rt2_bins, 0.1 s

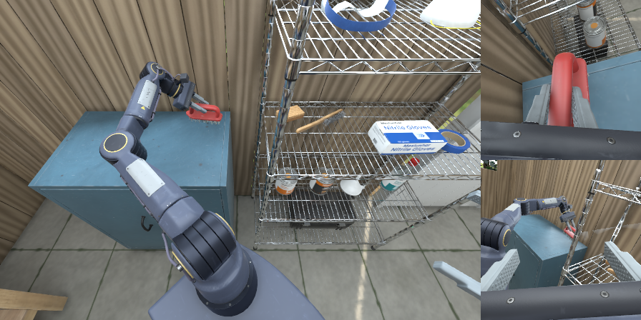R 315 -101 366, -5 100 -7, 94 7 33, 110. L 411 658 131, 59 -40 -70, -78 -50 -37, 26. Camera 25 56 648, 44 44 -78, 71 -71 0

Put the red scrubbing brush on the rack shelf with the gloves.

0 128 128 128 128 128 128 0 137 118 133 126 129 132 255
